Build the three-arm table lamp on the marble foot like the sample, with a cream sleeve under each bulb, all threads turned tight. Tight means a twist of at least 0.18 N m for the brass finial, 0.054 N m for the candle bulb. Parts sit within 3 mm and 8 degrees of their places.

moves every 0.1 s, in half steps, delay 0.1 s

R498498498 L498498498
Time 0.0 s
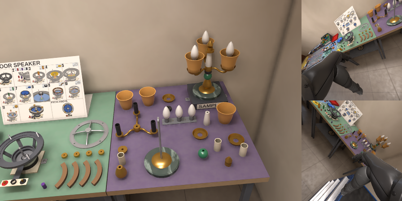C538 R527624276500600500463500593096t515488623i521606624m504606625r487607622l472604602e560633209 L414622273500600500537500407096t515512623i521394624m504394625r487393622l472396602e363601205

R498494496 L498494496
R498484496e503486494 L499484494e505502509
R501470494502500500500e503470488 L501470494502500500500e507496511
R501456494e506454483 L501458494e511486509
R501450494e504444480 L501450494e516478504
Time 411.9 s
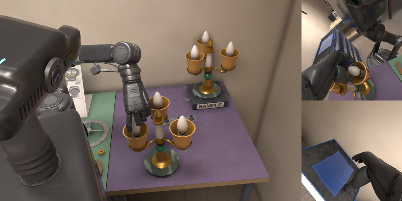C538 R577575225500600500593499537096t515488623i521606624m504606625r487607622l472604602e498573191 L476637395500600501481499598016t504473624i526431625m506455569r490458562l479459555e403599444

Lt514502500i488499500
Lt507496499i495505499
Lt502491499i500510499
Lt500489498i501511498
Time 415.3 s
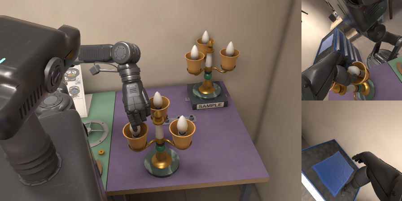C538 R577575225500600500593499537096t515488623i521606624m504606625r487607622l472604602e498573191 L476637395500600500480500598012t515471624i516431625m507456571r490460563l479461557e403599444

Lm500500497r500500497l500500498
Lm500500497r500500497l500500498
hold
Lm500500497r500499497l500499498
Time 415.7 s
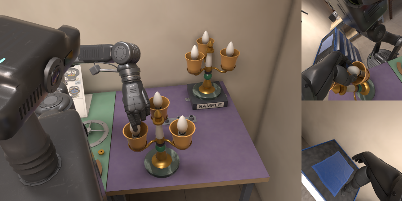C538 R577575225500600500593499537096t515488623i521606624m504606625r487607622l472604602e498573191 L476637395500600500480500598012t514471624i515432625m507456566r490460559l479460554e403599444

hold
hold
L502498500500508500500m500499498r499499499l500499499
L502498500500516500500
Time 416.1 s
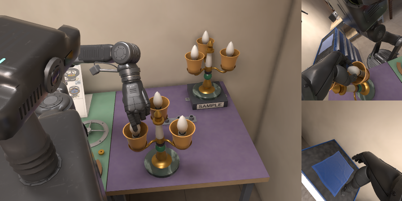C538 R577575225500600500593499537096t515488623i521606624m504606625r487607622l472604602e498573191 L476637395500600500481500598012t515471624i515432625m507456564r490459557l478459552e403599444

L502498502500522500500
L502498502500526500500r500498499l500499499
L500498500500526500500
L500500500500526500500t499488497i502512497
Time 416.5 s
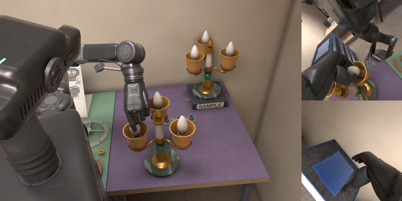C538 R577575225500600500593499537096t515488623i521606624m504606625r487607622l472604602e498573191 L476637395500600500498500600012t516470624i515432625m507455563r490457556l478458551e408600446

L500500500500524502500
L500500502500524502500
L500500502500518500500
hold
